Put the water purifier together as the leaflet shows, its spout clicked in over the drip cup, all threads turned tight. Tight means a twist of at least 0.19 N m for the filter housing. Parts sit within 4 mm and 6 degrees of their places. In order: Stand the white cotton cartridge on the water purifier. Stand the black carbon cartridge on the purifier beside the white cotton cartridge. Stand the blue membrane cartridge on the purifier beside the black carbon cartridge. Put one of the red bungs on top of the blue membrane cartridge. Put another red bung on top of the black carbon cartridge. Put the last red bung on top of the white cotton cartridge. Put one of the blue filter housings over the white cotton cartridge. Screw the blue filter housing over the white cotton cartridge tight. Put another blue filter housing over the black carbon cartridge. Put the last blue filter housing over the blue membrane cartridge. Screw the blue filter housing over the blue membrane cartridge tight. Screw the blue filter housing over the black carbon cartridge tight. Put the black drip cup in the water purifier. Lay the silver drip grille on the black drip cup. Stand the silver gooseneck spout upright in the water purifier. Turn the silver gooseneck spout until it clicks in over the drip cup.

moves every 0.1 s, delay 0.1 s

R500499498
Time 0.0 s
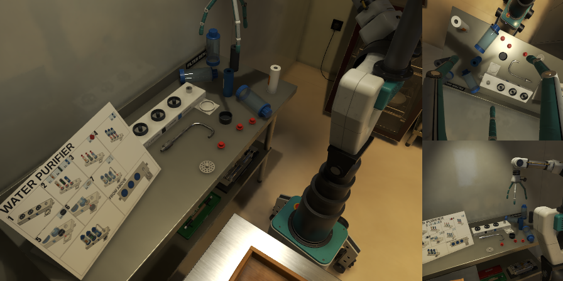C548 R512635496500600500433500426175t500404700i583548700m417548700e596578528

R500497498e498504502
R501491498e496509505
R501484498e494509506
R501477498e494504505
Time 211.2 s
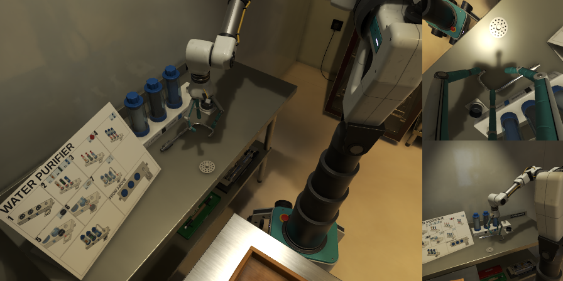C548 R490695444500600500402500520066t500461699i534520699m466520700e536584515

R512502429500485500500
R511509436500487500500
R509519452500490500500
R506524469499493500500
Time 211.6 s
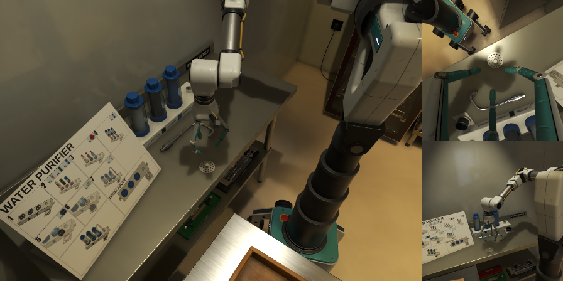C548 R493697420500600500400500502066t500461699i534520699m466520700e524586499

R504525486499496500500e495516488
R502520495
R501512499
hold
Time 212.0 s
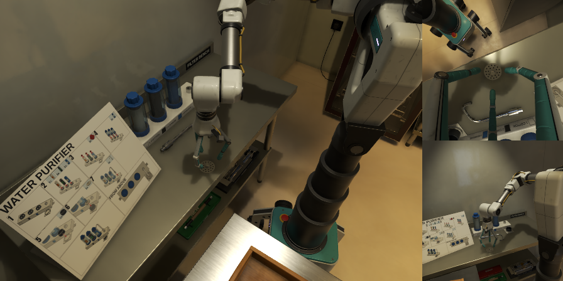C548 R495705415501600500400501497066t500461699i534520699m466520700e521592493

hold
hold
hold
hold
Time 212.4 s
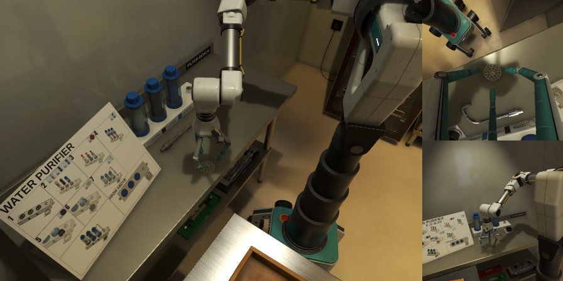C548 R495706415500600500400500497066t500461699i534520699m466520700e521592493

hold
Rt500504500i497498500m503498500
R501501499t500509500i492495500m508495500
R501508500501500501500t500512500i490494500m511494500
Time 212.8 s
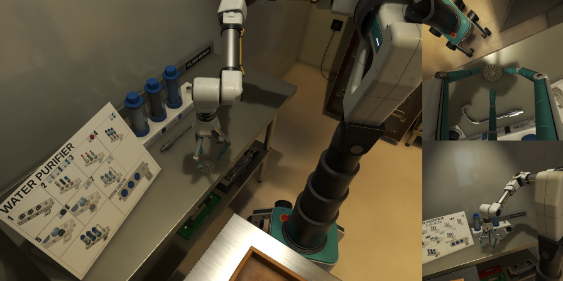C548 R495706415500600500400500497062t500463699i532519699m468519700e521592493

R501516500t500512500i490494500m511494500
R501522500t500503499i496497499m505497499
R500523499t500507498i490494497m510494497
R500516499t500499500i500500501m500499500
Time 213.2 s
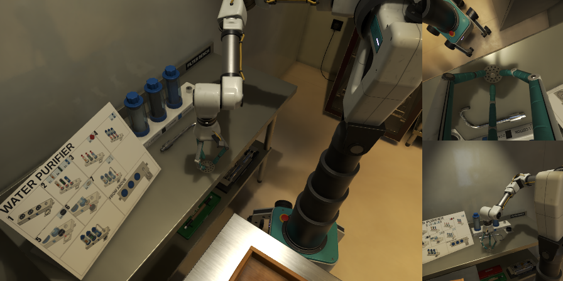C548 R495712415500600500400500497037t500475699i522512699m479512699e521596492

Rt500503500i497498500m504498500
Rt500499502i502501502m497502502
Rt500501500i497498499m502499499
Rt500499501i501501501m497501501
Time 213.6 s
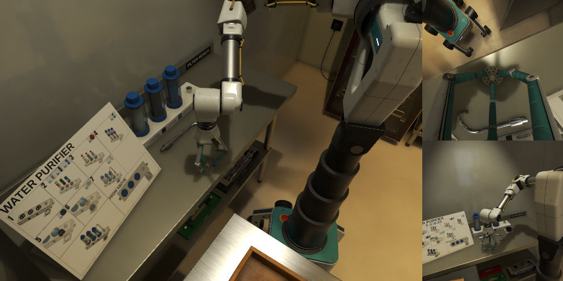C548 R494715415500600500400500497031t500477699i519511699m482511699e521599491

Rt500502500i498499500m502499500
Rt500504501i497498501m503499501
Rt500505500i496498500m504498500
Rt500505500i496498500m504498500
